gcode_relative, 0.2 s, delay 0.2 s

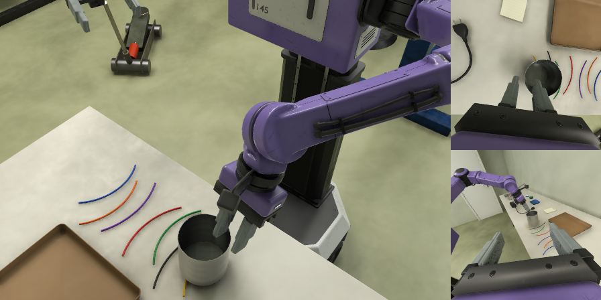R 439 -204 299, 34 91 -26, 94 -35 0, 94. L 597 220 132, 35 -9 -93, -9 -99 7, 30. Camera 892 449 742, -53 -43 -74, -63 78 0

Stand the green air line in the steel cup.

T2 G91 G1 X6.2 Y-0.9 Z-12.8
